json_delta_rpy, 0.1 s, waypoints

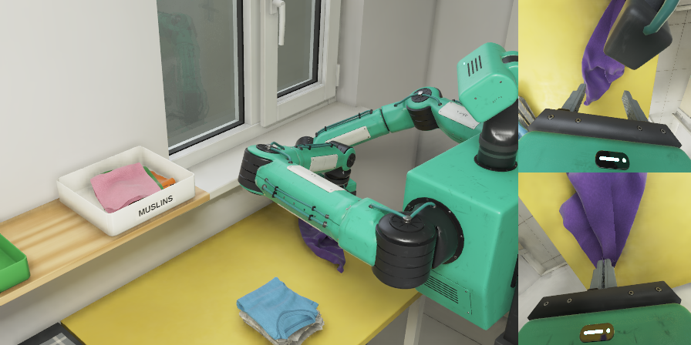R 712 -161 813, -4 1 -100, 20 98 0, 2. L 551 -109 880, 0 1 -100, -21 -98 -2, 70. Base. Camera -458 1077 1907, 65 -58 -49, -67 -75 0

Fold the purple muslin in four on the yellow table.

{"right": {"position": {"x": 0.0, "y": 0.5, "z": 0.1}, "rotation": {"roll": 2.2, "pitch": -0.5, "yaw": 2.5}, "grip": 0.00}, "left": {"position": {"x": -0.3, "y": 0.1, "z": -2.0}, "rotation": {"roll": -0.8, "pitch": -0.7, "yaw": -3.5}, "grip": 0.31}, "base": {"forward": -0.1, "left": 0.0, "turn_left": 0.0}}
